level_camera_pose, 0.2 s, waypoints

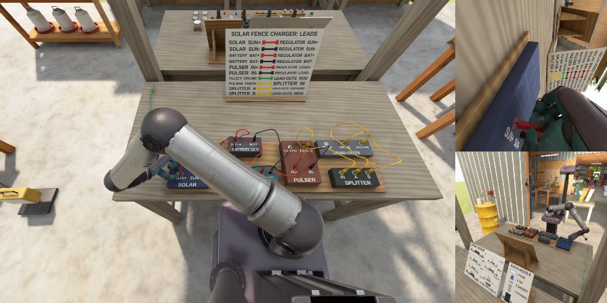R -191 731 293, 78 61 -14, 16 1 99, 0, tips 16 37 107, 18 58 110, 7 45 63, -10 43 56, -22 41 51. Base. Head 0 62. Camera 1643, 0 88 47, 100 0 0
R452683323578561486516501599000t500500500i500500500m500500500r500500500l500500500 B500500500 E500500

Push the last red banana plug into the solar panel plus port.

R452684323577562486516502599000t506524482i506474480r500499501
